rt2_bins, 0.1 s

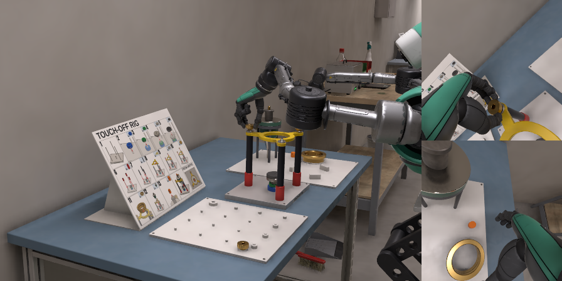R 562 -452 123, -27 18 -95, 78 -53 -33, 96, tips 15 -25 116, 21 119 116, 4 120 117, -12 120 114, -28 115 94. L 616 6 220, 0 1 -100, -99 13 0, 23, tips 15 -27 124, 23 -65 125, 6 -65 125, -10 -43 56, -22 -42 51. Base. Camera -87 1592 587, 46 -86 -24, -88 -47 1

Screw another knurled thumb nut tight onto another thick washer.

0 128 128 128 128 128 128 0 128 128 128 128 128 128 128 128 128 128 128 128 128 128 128 135 131 128 129 128 129 189 128 130 128 128 127 128 128 126 128 128 128 128 128 128 128 128 128 128
